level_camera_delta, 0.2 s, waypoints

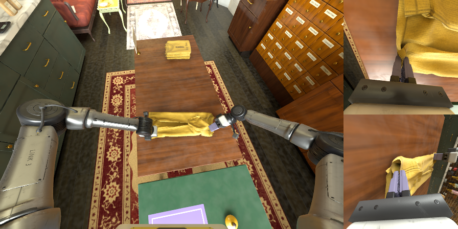R 244 666 231, -72 64 -28, -60 -77 -23, 2. L -127 679 198, 0 100 8, 100 0 1, 4. Base. Head 0 64. Camera 695, 0 90 44, 100 0 0

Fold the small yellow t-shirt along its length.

R505500505500498500498 L500502499500500500496 B500500500
